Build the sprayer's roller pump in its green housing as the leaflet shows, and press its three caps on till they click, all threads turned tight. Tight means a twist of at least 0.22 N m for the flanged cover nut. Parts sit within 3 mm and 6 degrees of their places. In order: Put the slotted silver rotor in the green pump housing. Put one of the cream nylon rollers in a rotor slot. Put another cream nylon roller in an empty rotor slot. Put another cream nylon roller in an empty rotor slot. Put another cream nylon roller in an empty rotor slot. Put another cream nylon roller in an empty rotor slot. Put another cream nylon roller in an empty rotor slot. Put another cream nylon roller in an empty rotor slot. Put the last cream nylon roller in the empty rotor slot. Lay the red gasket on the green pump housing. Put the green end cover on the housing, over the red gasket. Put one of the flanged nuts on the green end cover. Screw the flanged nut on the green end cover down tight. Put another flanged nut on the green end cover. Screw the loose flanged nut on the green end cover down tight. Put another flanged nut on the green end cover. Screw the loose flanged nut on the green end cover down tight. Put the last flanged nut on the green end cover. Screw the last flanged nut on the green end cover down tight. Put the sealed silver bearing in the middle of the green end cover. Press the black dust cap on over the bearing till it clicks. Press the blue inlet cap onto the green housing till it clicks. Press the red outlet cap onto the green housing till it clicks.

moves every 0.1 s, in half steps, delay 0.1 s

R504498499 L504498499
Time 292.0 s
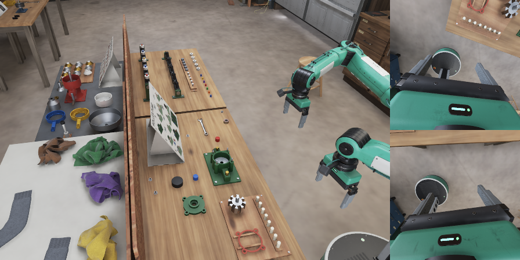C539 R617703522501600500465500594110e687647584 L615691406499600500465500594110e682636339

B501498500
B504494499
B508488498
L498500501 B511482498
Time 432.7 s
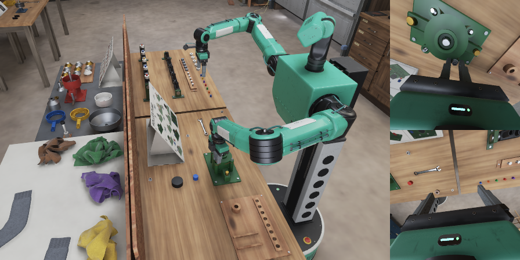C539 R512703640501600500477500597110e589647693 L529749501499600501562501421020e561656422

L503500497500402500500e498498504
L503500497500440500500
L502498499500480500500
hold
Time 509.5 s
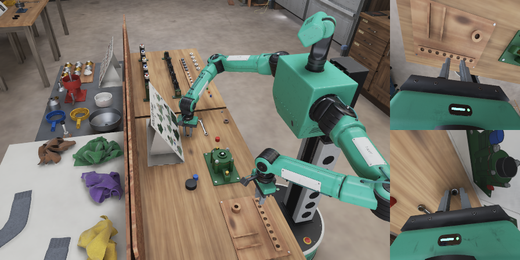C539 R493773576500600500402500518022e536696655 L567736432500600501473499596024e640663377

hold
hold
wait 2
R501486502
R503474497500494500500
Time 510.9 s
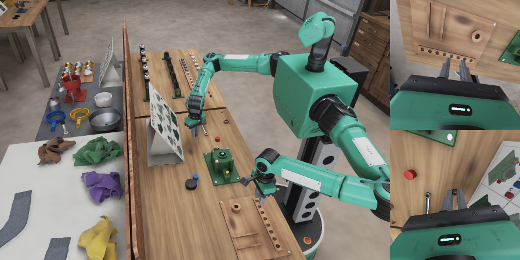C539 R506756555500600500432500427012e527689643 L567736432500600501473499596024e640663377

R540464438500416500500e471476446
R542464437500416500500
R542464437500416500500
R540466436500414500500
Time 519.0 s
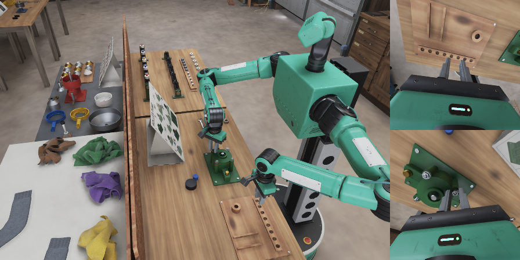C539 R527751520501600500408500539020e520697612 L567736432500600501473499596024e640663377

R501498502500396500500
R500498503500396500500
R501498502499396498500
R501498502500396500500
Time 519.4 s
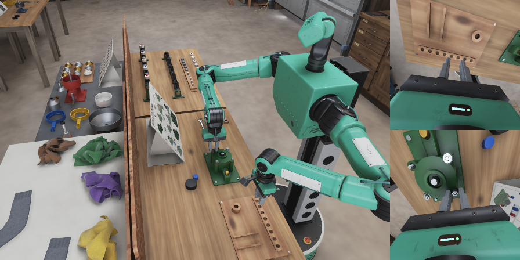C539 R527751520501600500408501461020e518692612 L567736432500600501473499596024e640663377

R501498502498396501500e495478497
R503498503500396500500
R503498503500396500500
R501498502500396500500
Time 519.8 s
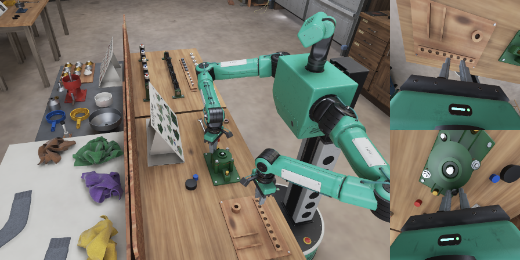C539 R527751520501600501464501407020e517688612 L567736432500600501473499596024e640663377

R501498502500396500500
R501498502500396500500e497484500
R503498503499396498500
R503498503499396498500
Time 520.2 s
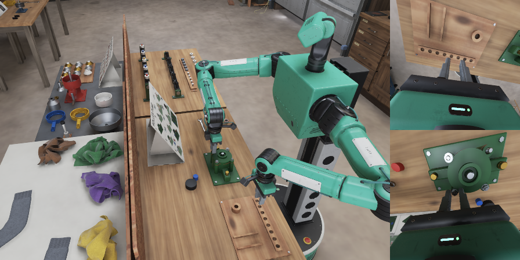C539 R527751520501600501551500414020e517684611 L567736432500600501473499596024e640663377

R501500504498396501500e497482497
R500498503498420501500
R501498502500462500500
hold
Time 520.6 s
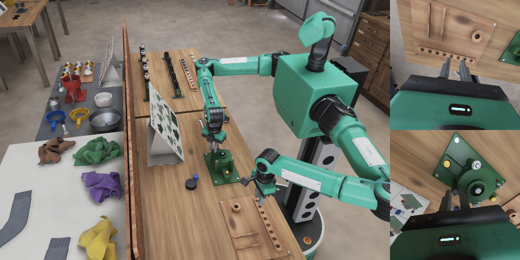C539 R527751520501600500589500454020e516681611 L567736432500600501473499596024e640663377

R501498502
hold
R501498502500500500480
hold
hold
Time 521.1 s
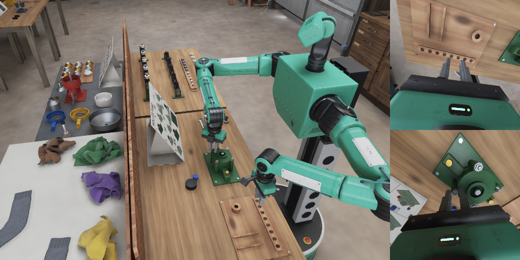C539 R527751520501600501590500456013e516681611 L567736432500600501473499596024e640663377

hold
R503498503498524501500
R503498503498568501500
R503498503500596500500
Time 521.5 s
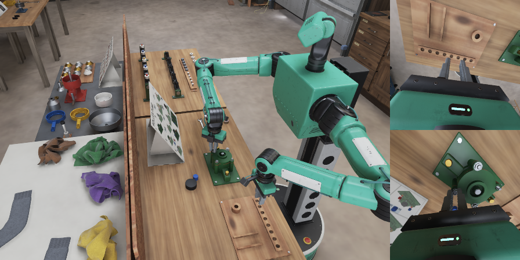C539 R527751520500600500582500443012e516683611 L567736432500600501473499596024e640663377

R503498503500604500500
R503498503500604500500e501512502
R503498503500604500500
R503498503500604500500
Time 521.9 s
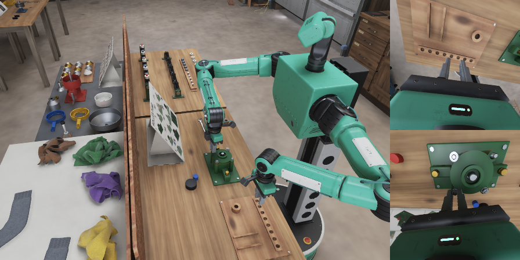C539 R526751520501600500517500401012e517686612 L567736432500600501473499596024e641663377

R504498502500604500500
R504498502500604500500e503516500
R503498500500604500500
R503498500500604500500
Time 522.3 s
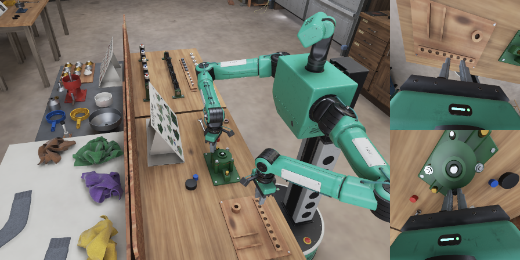C539 R527751520500600500441501420012e518690612 L567736432500600501473499596024e641663377

R503498500500604500500
R503500500500604500500e504518502
R501500502498604501500
R501500502498604501500
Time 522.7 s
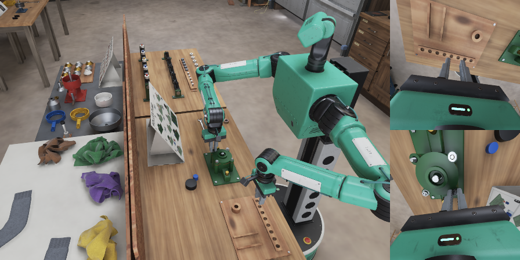C539 R527751520501600501401501487012e519694612 L567736432500600501473499596024e641663377

R501498502500604500500
R501498502500604500500e506522498
R500500500498604501500
R500500500498606501500e506520501
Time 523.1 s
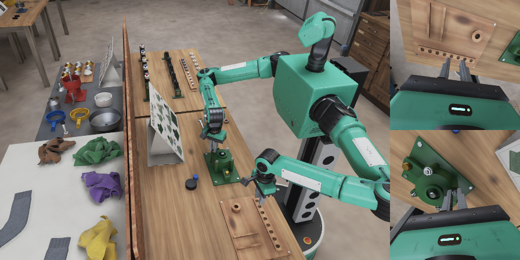C539 R527751520501600501429500570012e520700612 L567736432500600501473499596024e640663377

R501500502498606501500
R500500503500604500500
R500500503500604500500
R500500503498604501500e509522498
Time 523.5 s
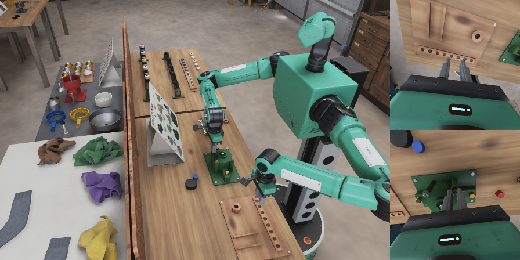C539 R527751520501600500491500600012e522705612 L567736432500600501473499596024e640663377

R500500503500604500500
R500500503500604500500
R500500503501604502500
R500500503501580502500
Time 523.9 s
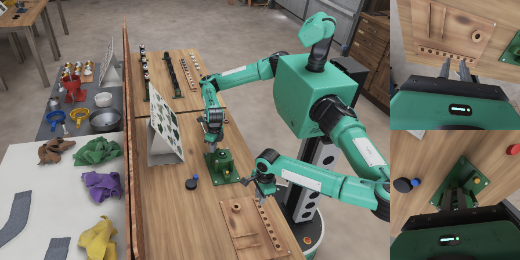C539 R527751520501600500566499575012e525711611 L567736432500600501473499596024e640663377

R501500504500538500500
hold
hold
R501500504500498500510
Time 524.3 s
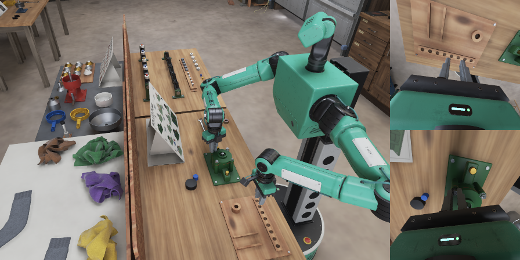C539 R527751520501600500584499555012e525713611 L567736432500600501473499596024e640663377

R501500504501498502508
hold
hold
R501498502500492500500
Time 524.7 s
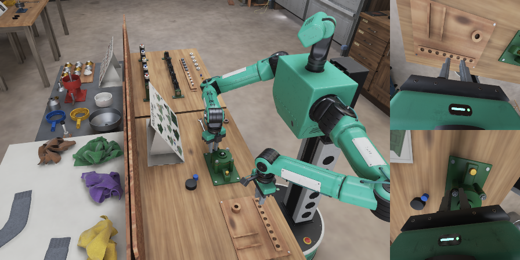C539 R527751520500600501583499555020e525713611 L567736432500600501473499596024e640663377

R501498502499456498500e491480502
R501498502499416498500
R501496502498398501500
R503498503500396500500
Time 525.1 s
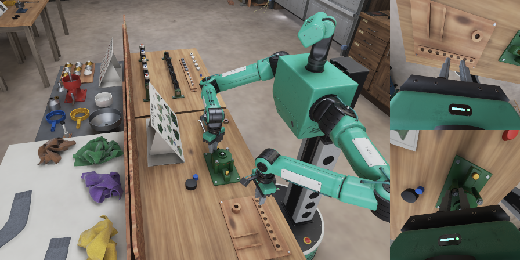C539 R527751520501600500552499585020e523708612 L567736432500600501473499596024e640663377

R503498503500396500500
R500498503500396500500e488470502
R501498502500396500500
R501498502500396500500
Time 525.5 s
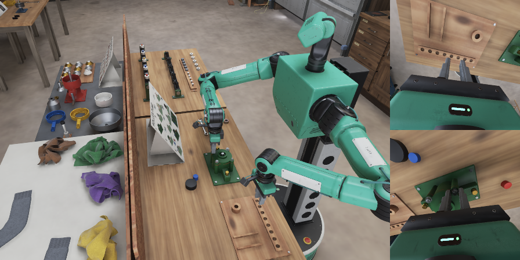C539 R527751520500600501474500597020e521702612 L567736432500600501473499596024e640663377

R501498502499396498500
R503498503500396500500e493474501
R501498502500396500500
R501498502500396500500
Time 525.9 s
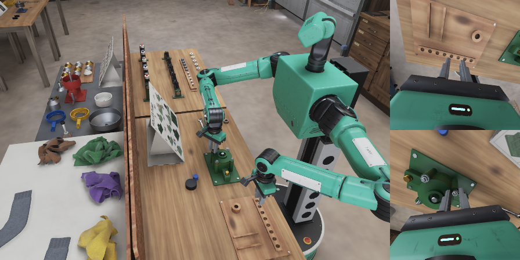C539 R527751520500600500413500549020e520697612 L567736432500600501473499596024e640663377

R501498502500396500500
R503498503500396500500
R503498503500396500500e493474498
R501498502500396500500
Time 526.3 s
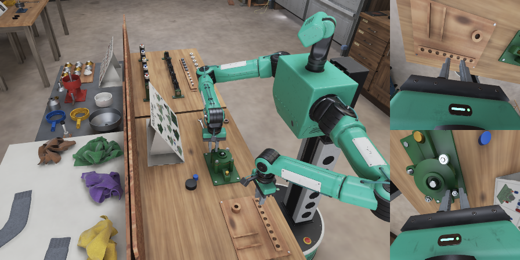C539 R527751520501600501404501471020e518692612 L567736432500600501473499596024e640663377

R501498502500396500500
R501498502499394498500
R503498503499396498500
R501498504498396501500
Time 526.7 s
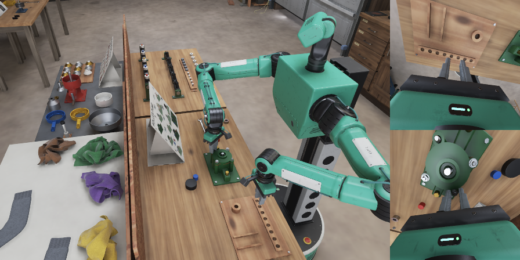C539 R527751520501600501455501411020e517688612 L567736432500600501473499596024e640663377

R501498502498396501500e496478498
R501498502500396500500
R501498502500396500500
R501498502500396500500
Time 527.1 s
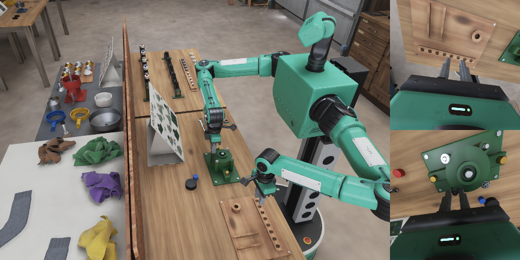C539 R527751520501600500533500406020e517684611 L567736432500600501473499596024e640663377

R503498503500396500500
R503498503500404500500
R501498502498440501500
R501498502497480500500
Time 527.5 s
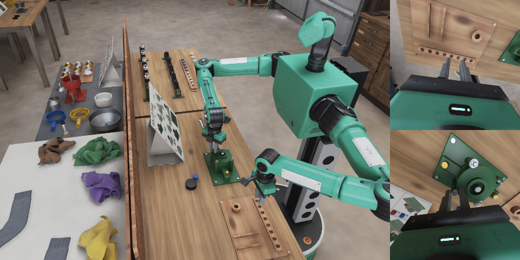C539 R527751520500600501588500452020e516682611 L567736432500600501473499596024e640663377

hold
R500500503500500500500
hold
R501498502500500500480
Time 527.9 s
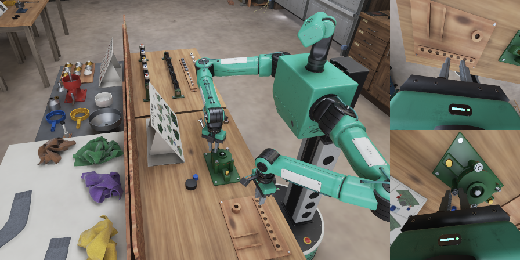C539 R527751520501600500590499456020e516682611 L567736432500600501473499596024e640663377

R503498503
hold
hold
R503498503500508500500e499494496
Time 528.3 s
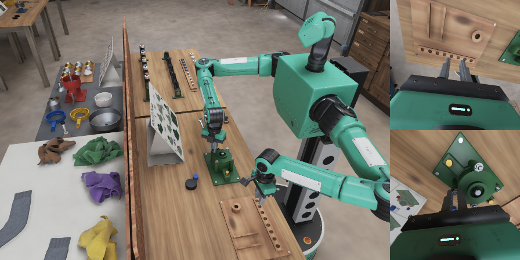C539 R527751520501600500590499456012e516682612 L567736432500600501473499596024e640663377

R503498503500546500500
R503498503500584500500
R503498503500600500500
R503498503500604500500
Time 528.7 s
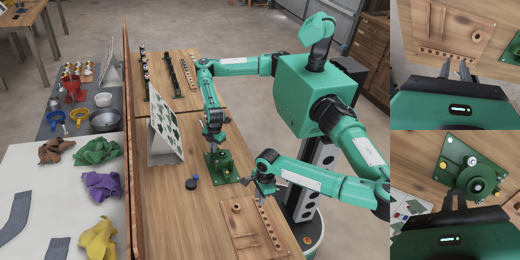C539 R527751520500600500562500422012e517684612 L567736432500600501473499596024e640663377

R503498503500604500500e502512499
R503498503500604500500
R503498503500604500500
R504498502500604500500
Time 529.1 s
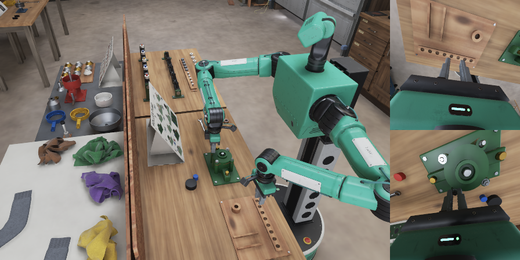C539 R527751520500600500487500401012e517687612 L567736432500600501473499596024e641663377

R503498500500604500500e502512496
R503498500499604498500
R503498500499604498500
R501498502500604500500
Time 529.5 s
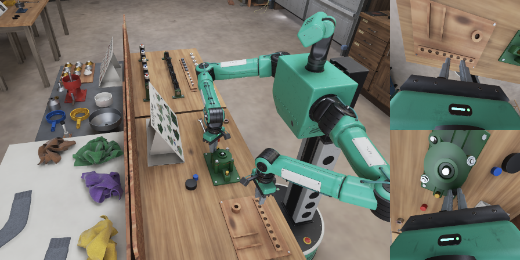C539 R527751520501600500419501441012e518691612 L567736432500600501473499596024e640663377

R501498502500604500500
R501498502500606500500
R501498502500604500500e504518499
R501498502500604500500
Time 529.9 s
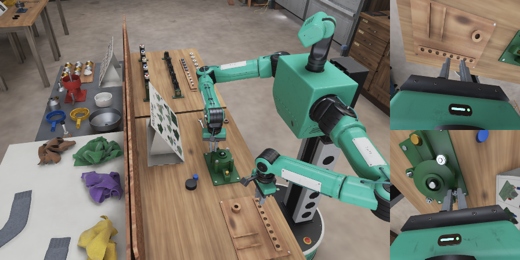C539 R527751520501600501402500518012e519696612 L567736432500600501473499596024e641663377

R501498502500604500500
R501498502498604501500e506520501
R501498502498604501500
R501498502500604500500
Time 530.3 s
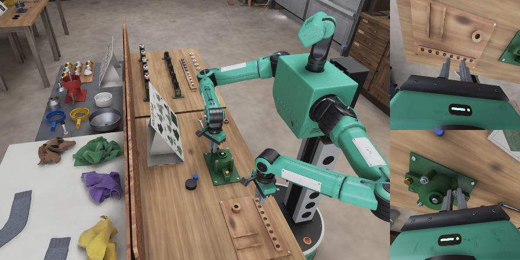C539 R527751520501600500444500583012e521701612 L567736432500600501473499596024e641663377

R500498503500604500500
R500498503500604500500e509522498
R500498503500606500500
R500498503500606500500
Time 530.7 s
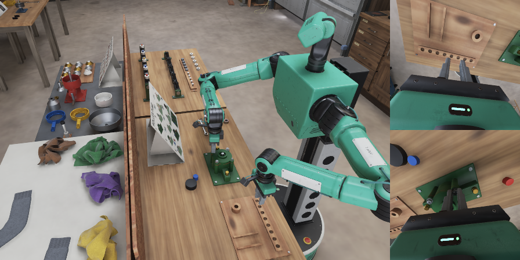C539 R527751520501600500521499598012e523707612 L567736432500600501473499596024e640663377

R500498503501604502500
R500498503501596502500e509524495
R500498503500560500500
hold
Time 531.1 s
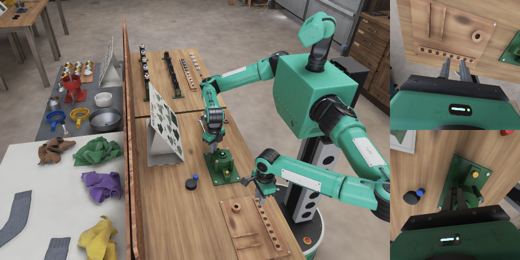C539 R527751520501600500581499558012e525712611 L567736432500600501473499596024e640663377

hold
hold
R501498504501500502510
R501498504501500502508
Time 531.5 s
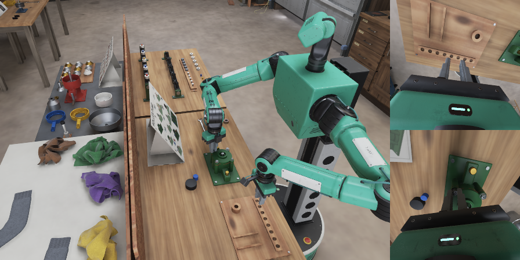C539 R527751520501600500584499555014e525712611 L567736432500600501473499596024e640663377

hold
hold
R501500502498474501500
R501500502498432501500
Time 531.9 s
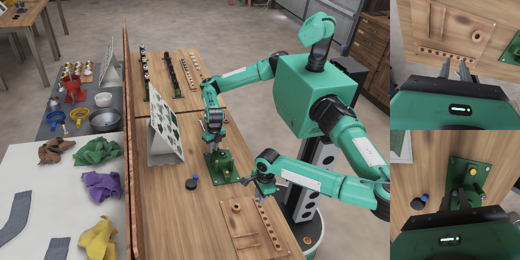C539 R527751520500600500579500561020e525712611 L567736432500600501473499596024e640663377

R501498502500404500500
R503498503500396500500e486464501
R503498503499396498500
R501498502500396500500
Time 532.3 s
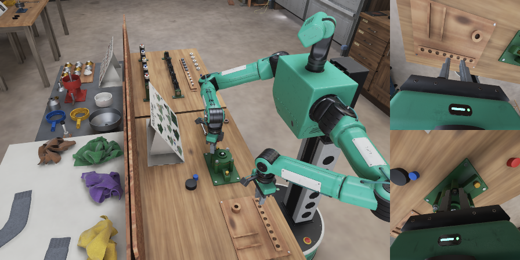C539 R527751520500600500514500599020e522705612 L567736432500600501473499596024e640663377

R501498502500396500500
R501498502500396500500
R501498502500396500500
R503498503500396500500e492472499
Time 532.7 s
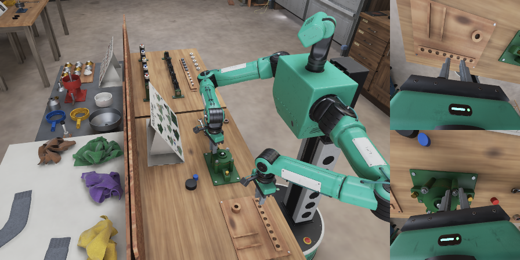C539 R527751520500600500438500579020e521700612 L567736432500600501473499596024e640663377

R503498503500396500500
R501498502500396500500
R501498502500396500500
R501498502500396500500
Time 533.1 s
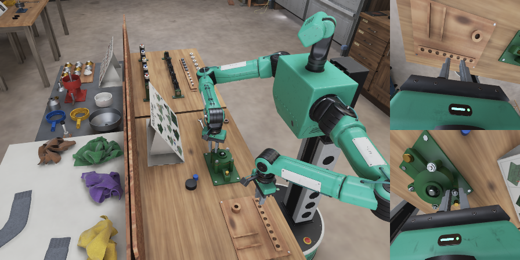C539 R527751520501600500401501510020e519695612 L567736432500600501473499596024e640663377

R501498502500396500500
R501498502500396500500e493476498
R503498503500396500500
R503498503500396500500
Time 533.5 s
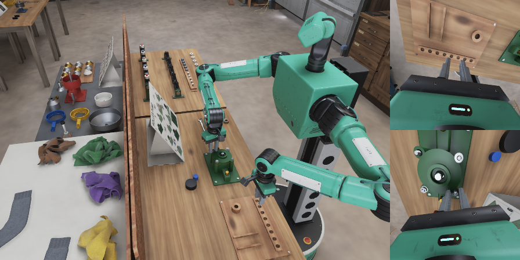C539 R527751520501600500424501435020e518690612 L567736432500600501473499596024e640663377

R501498502500396500500
R501498502500396500500
R501498502500396500500e496478498
R503498503497396500500
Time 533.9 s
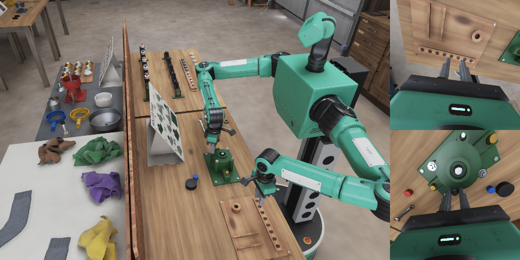C539 R527751520501600501493501400020e517686611 L567736432500600501473499596024e640663377

R501498504499396498500
R500498503500396500500
R501498502498396501500
R503498503500394500500e497484497
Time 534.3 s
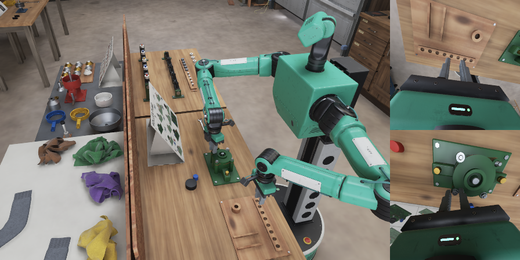C539 R527751520501600500567500426020e517684612 L567736432500600501473499596024e640663377

R501498502500420500500
R501498502498464501500
R503500503500490500500
hold
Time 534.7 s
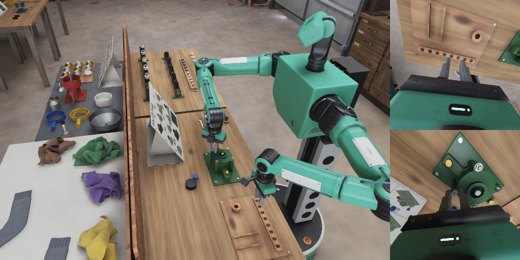C539 R527751520501600500590500456020e516682611 L567736432500600501473499596024e640663377

R501498502
R501498502500502500480
hold
hold
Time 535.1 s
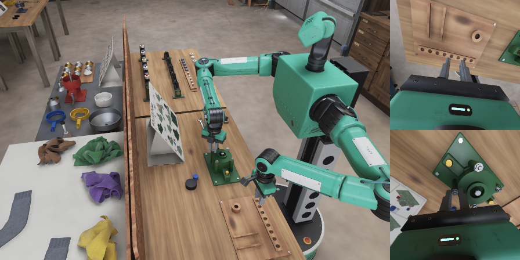C539 R527751520501600501589500455012e516682611 L567736432500600501473499596024e640663377

hold
R503498503498524501500
R503498503498566501500
R503498503500594500500e501512502
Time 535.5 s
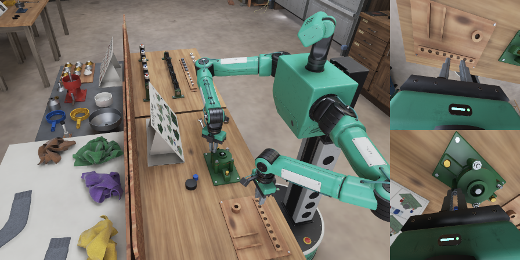C539 R527751520500600500577500436012e517683611 L567736432500600501473499596024e640663377

R503498503500604500500
R503498503500606500500
R503498503500604500500e501510502
R503498503500604500500
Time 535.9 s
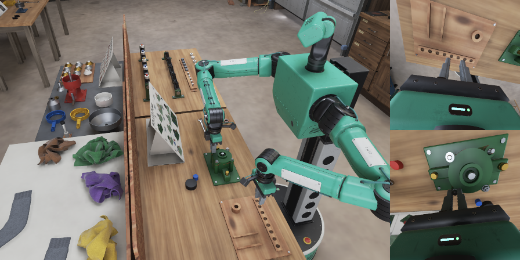C539 R527751520500600500507500400012e517686612 L567736432500600501473499596024e641663377

R504498502500604500500
R503498500499604498500
R503498500499604498500
R503498500500604500500e503516500
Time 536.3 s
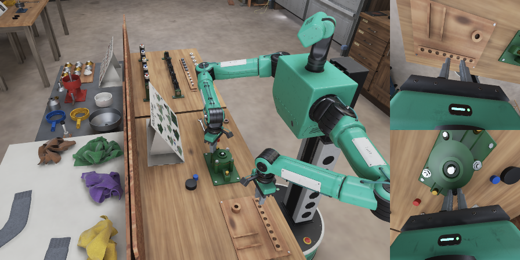C539 R527751520501600500426501433012e518690612 L567736432500600501473499596024e641663377

R503498500500604500500
R501498502500604500500
R501498502500604500500
R501498502500606500500e504518499
